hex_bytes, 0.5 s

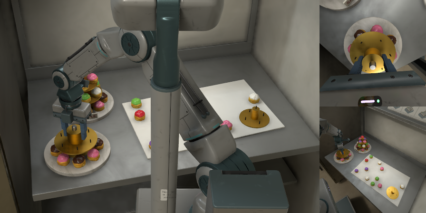R -264 982 1136, 0 100 0, 96 0 -29, 51. Camera 1068, 1 61 79, 100 -1 0

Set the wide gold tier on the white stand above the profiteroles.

8007FF7EA8008008006A7
